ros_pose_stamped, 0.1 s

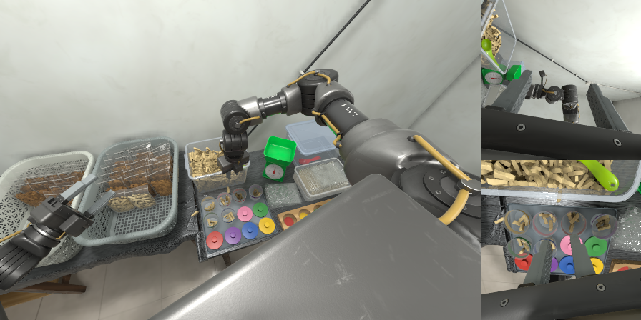R 487 -215 224, 8 3 -100, 2 -100 -3, 26. L 512 166 411, 50 -86 0, 0 0 100, 75. Base. Head -30 52. Camera 116 -37 839, 53 -31 -79, -50 -87 0
right_pose: {position: {x: 0.4874, y: -0.2150, z: 0.2240}, orientation: {x: -0.999, y: -0.012, z: -0.040, w: 0.017}}
right_gripper: {position: 0.0258}
left_pose: {position: {x: 0.5123, y: 0.1661, z: 0.4112}, orientation: {x: 0.682, y: 0.185, z: 0.184, w: 0.683}}
left_gripper: {position: 0.0746}
base: {forward: 0.0000, left: 0.0000, turn_left: 0.000}
head: {pan: -0.525, tilt: 0.906}

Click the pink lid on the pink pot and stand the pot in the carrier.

right_pose: {position: {x: 0.4630, y: -0.1936, z: 0.2226}, orientation: {x: -1.000, y: 0.014, z: -0.002, w: 0.001}}
left_pose: {position: {x: 0.5119, y: 0.1659, z: 0.4112}, orientation: {x: 0.682, y: 0.185, z: 0.184, w: 0.683}}
base: {forward: 0.0000, left: -0.0001, turn_left: 0.000}
